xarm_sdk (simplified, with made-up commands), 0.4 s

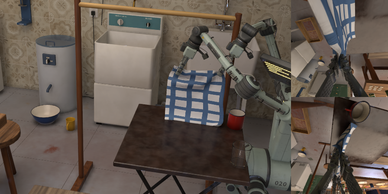R 466 98 1033, 43 7 -90, 0 100 7, 4. L 673 116 1022, 34 -19 -92, -1 98 -20, 5. Camera 584 1843 1664, 13 -90 -42, -98 -17 6
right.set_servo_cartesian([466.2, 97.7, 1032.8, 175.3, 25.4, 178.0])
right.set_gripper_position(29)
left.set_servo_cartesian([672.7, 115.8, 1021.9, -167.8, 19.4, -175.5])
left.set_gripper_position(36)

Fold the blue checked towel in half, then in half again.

right.set_servo_cartesian([465.7, 91.3, 1090.4, 177.6, 28.0, 179.0])
right.set_gripper_position(40)
left.set_servo_cartesian([672.3, 98.1, 1076.9, -164.0, 23.6, -173.1])
left.set_gripper_position(50)
